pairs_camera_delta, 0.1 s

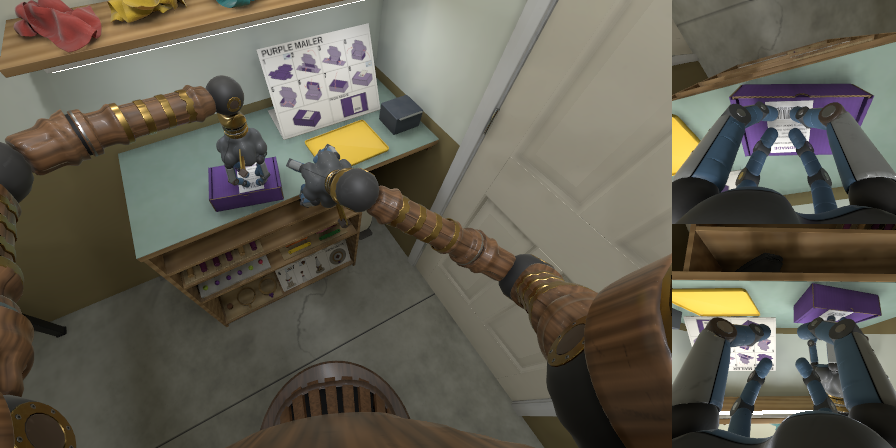R -66 -135 811, -38 -26 89, -83 -34 -45, 60, tips 0 -40 179, 40 0 179, 0 40 179, -40 0 179. L -257 -144 910, -3 50 86, -52 73 -44, 31, tips 0 25 180, 26 0 181, 2 -25 180, -24 0 179. Base. Head -7 57. Camera 1644, 0 -54 -84

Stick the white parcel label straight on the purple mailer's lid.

R: position x=+1 y=+1 z=-1 grip=-1 index index_x=+0 index_y=+0 index_z=+0 middle middle_x=+0 middle_y=+0 middle_z=+0 ring ring_x=+0 ring_y=+0 ring_z=+0 | L: position x=-11 y=-15 z=-33 rotation rx=+0.4 ry=+1.3 rz=-0.8 grip=+20 thumb thumb_x=+0 thumb_y=+12 thumb_z=-1 index index_x=+12 index_y=+0 index_z=-2 middle middle_x=-1 middle_y=-12 middle_z=-1 ring ring_x=-13 ring_y=+0 ring_z=+0 | base forward=+0 left=+0 turn_left=+0.0
